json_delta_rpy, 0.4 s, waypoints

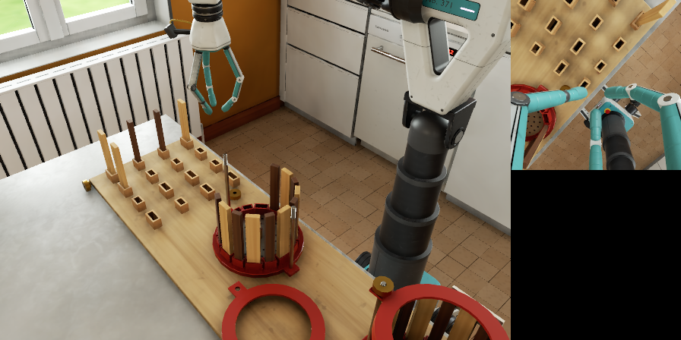R 421 -304 1106, 0 0 -100, -98 -19 0, 26, tips 0 -20 199, 17 10 199, -17 10 199. Base. Camera 906 454 1635, -48 -61 -62, -78 63 -2

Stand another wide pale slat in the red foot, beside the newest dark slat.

{"arm": {"position": {"x": -0.6, "y": -135.7, "z": -20.7}, "rotation": {"roll": -0.3, "pitch": -0.1, "yaw": -9.9}, "thumb": {"thumb_x": 0.0, "thumb_y": -0.8, "thumb_z": -0.3}, "index": {"index_x": 0.1, "index_y": 0.0, "index_z": 0.0}, "middle": {"middle_x": -0.1, "middle_y": 0.0, "middle_z": -0.1}}}
